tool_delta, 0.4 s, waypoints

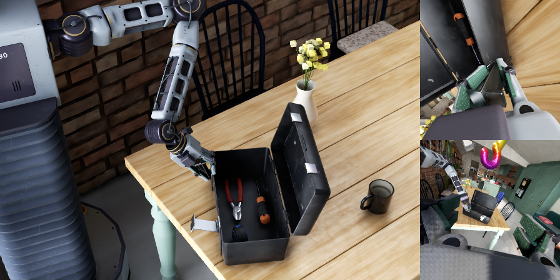R -593 1119 1048, 94 7 33, 34 -3 -94, 112. L -25 1500 1430, 62 78 7, -78 62 -8, 36. Camera 1621, -1 69 72, 100 2 0

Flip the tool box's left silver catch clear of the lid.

R500501504500500500500 L503497491501499499537
